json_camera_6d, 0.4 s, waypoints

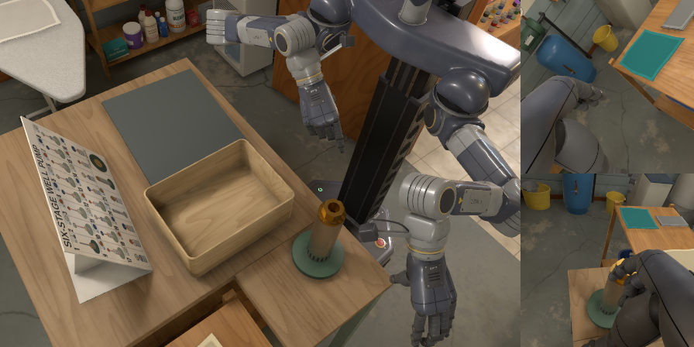R 177 -98 1039, 38 50 78, 11 81 -57, 58, tips 15 -3 125, 15 97 126, 6 43 74, -10 40 66, -21 39 59. L 267 248 817, -4 58 82, -21 -80 56, 96, tips 15 12 123, 21 -106 124, 4 -106 125, -13 -107 122, -28 -104 102. Base. Camera 1126, 5 -58 -81
{"right": {"position": [0.177, -0.098, 1.039], "rotation": [0.919, -0.302, -0.252, 0.110, 0.812, -0.573], "gripper": 0.058, "thumb": [0.015, -0.003, 0.125], "index": [0.015, 0.097, 0.126], "middle": [0.006, 0.043, 0.074], "ring": [-0.010, 0.040, 0.066], "little": [-0.021, 0.039, 0.059]}, "left": {"position": [0.267, 0.248, 0.817], "rotation": [-0.977, 0.146, -0.154, -0.208, -0.804, 0.557], "gripper": 0.096, "thumb": [0.015, 0.012, 0.123], "index": [0.021, -0.106, 0.124], "middle": [0.004, -0.106, 0.125], "ring": [-0.013, -0.107, 0.122], "little": [-0.028, -0.104, 0.102]}, "base": [0.000, 0.000, 0.000]}

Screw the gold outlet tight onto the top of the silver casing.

{"done": true}
